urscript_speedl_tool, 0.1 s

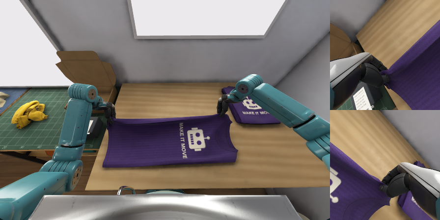R 312 500 356, 0 91 -41, -1 41 91, 0, tips 16 43 122, 20 58 125, 4 56 125. L -287 504 316, 1 91 -41, 1 -41 -91, 0, tips 15 -43 123, 21 -56 126, 4 -53 124. Base. Head 0 52. Camera 604, 0 79 62, 100 0 0

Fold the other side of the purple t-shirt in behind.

speedl(in_tool([-0.001, 0.058, 0.028, 0.24, 0.00, 0.00]), a=5) # right
rq_move(255) # right
set_thumb([0.000, 0.000, 0.000]) # right
set_index([0.000, 0.000, 0.000]) # right
set_middle([0.000, 0.000, 0.000]) # right
speedl(in_tool([0.002, -0.057, 0.020, -0.17, 0.00, 0.00]), a=5) # left
rq_move(255) # left
set_thumb([0.000, 0.000, 0.000]) # left
set_index([0.000, 0.000, 0.000]) # left
set_middle([0.000, 0.000, 0.000]) # left
set_base([0.000, 0.000, 0.00])
set_head([0.00, 0.00])
